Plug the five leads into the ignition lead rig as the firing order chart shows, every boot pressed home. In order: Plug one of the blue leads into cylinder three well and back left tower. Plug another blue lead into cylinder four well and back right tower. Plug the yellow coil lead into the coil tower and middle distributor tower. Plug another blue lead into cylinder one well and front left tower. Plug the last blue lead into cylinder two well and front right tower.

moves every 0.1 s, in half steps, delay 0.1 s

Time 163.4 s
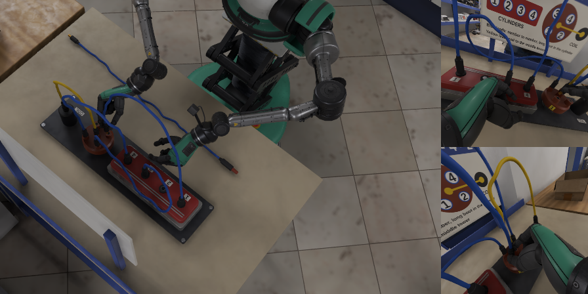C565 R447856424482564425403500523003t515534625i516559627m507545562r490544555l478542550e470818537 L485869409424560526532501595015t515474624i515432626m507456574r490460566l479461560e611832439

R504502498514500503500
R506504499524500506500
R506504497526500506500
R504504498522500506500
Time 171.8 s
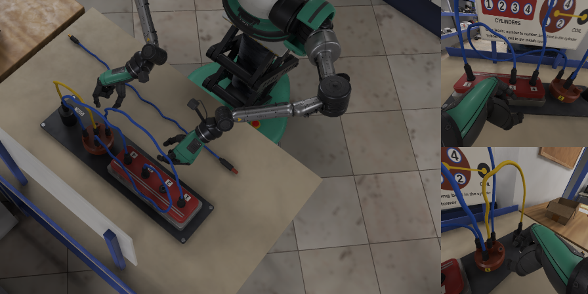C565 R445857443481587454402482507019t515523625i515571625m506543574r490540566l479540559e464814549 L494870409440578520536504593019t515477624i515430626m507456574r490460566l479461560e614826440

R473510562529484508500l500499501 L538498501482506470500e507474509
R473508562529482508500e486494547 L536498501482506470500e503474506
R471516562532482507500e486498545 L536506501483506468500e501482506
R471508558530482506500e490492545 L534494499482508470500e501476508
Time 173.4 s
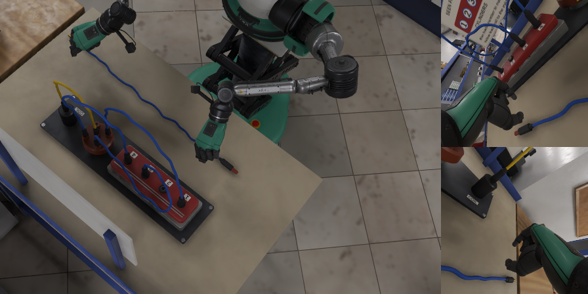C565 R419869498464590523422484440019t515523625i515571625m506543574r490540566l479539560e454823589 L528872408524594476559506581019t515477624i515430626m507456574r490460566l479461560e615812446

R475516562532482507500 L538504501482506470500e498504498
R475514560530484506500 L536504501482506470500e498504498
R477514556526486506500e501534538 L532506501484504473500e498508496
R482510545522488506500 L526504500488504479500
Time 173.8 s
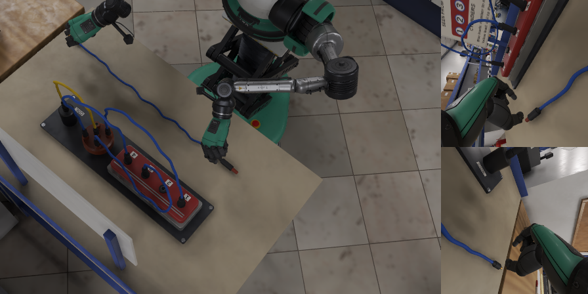C565 R413872512455582536431494428019t515523625i515571625m506543574r490540566l479539560e454829598 L536872408542583463563503577019t515477624i515430626m507456574r490460566l479461560e615813445

R487508531516492503500 L518502502491502485500
R493502517508494503500 L512500501495502492500
hold
hold
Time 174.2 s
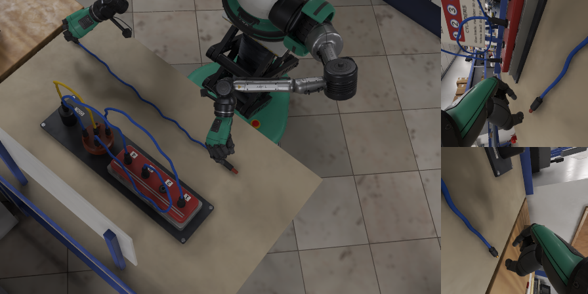C565 R411873518450577541436499424019t515523625i515571625m506543574r490540566l479539560e454832601 L540873408549577458565501576019t515477624i515430626m507456574r490460566l479461560e615813445

L500500500
R500500500
hold
hold
R500524504t500502500i500499500 L500528502t500499500i500502499
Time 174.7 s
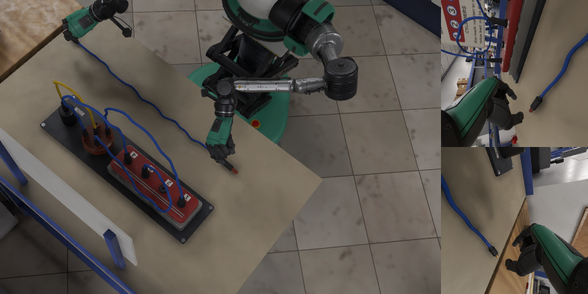C565 R411873518450577541436499424019t515523625i515571625m506543574r490540566l479539560e454832601 L540873408548577458565501576019t515477624i515430626m507456574r490460566l479461560e615813445

R499548506502500498500t500507499i500494499m500500499r500500499l500500499 L502554502500498498500t500493499i500507498m500500499r500499499l500500499
R499554506t500502500i500498500m500501500r499500500l501500500 L502562502502498498500t500499500i500501500m500500501r499500500l501500500e491538483
R500546504t500505499i500496499r500500499 L500550502t501494499i501505499m500500499r500500499l500500499e495534486
R502536502t500498500i500501500m500500501r500500501e498518502 L502538502t501489497i502511497m500500497r500500497l500500497e493522491
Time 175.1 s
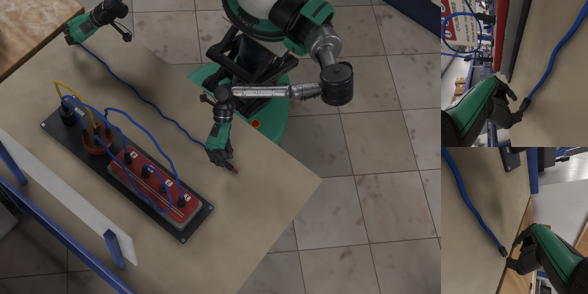C565 R410884519451577542435501424013t515527624i515568625m506544574r490540566l479539560e454834602 L540884408550577459564499577013t515473624i516434625m507457574r490460565l479461559e613819443

R502526502 L502526502t500500501i500500501m499500500r500500501l500500501
R502520502 L502518500t499506502i498493502m499500502
R500512500 L500516500t500508502i498492502r500500502l500500502
Rt500501500 Li499493501m500500501
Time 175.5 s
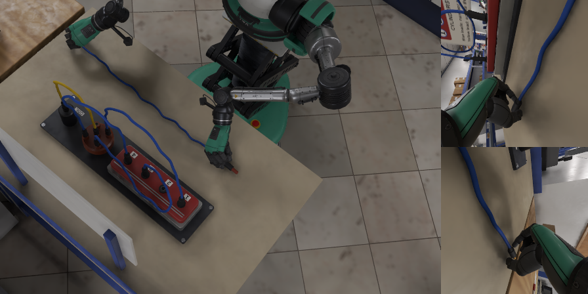C565 R411887519451576541435500424015t514526624i515568625m506543574r490540567l479539560e453836601 L540888409549576458564500576011t514472624i515436625m506457574r490460566l479461560e612821442

Rt501505500i501496500m500500499r500500498l500500499 Lt501505501i499493502
Rt501509498i501492498m500500497r500500497l500500497 Lt502504501i500492502
Ri501491498r500500497
Rt501503499i501494499m500500497r500500497l501500497 Li500491501
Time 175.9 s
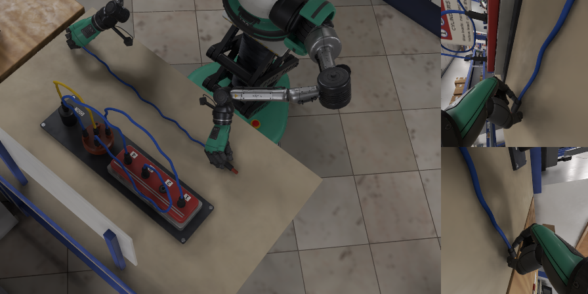C565 R411887519451576541435500424006t515533623i515564624m506543572r490540564l479539557e453836601 L540888409549576458564500577014t513475625i515435625m506457574r490460566l478461560e612821442

Rt501498501i501499501m500500497r500500497 Lt503502500i500490501
Rt500494502i500502501m500500497r500500497l500501498
Rt500493502i500504501m500500499r500501499l500501499 Li500491501
R498504500m500500501r500501501l500501501 L500506496t504502500
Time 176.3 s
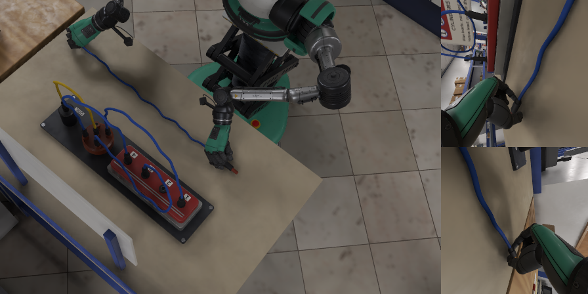C565 R411887519450576541436499424009t514530624i515564625m506543569r490540561l479540555e453836601 L540888409549576458564500576016t513475624i515433625m506457574r490460566l478461560e612821442

Rt501504499i500497499m500500503r500501503l500500503 L500504496t502496500i500500501
Rt502516496i502487497m500500501r500500501l500500501 Li500503500
Rt504527491i504477492m500501498r500501498l500500498 L500504498t501495500i500504500
Rt504526489i505475489m500500497r500500497 Lt501495500i500505500
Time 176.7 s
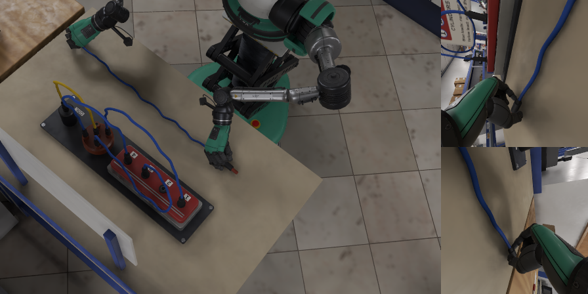C565 R410887519451576541436500424002t515536623i516561624m506544570r490541562l479540556e453836601 L540888408549576458565500576014t514473624i515432625m506457574r490460566l478461560e612821442

Ri505474489m500500497r500500497l501501498 Lt501495500
Rm500500497r500500497l501501498 Lt501495500i501506500
Rm500500497l500501498 Lt501495500i501507500
Ri505474488m500500497r499501498l500500498 Lt501495500i501508500
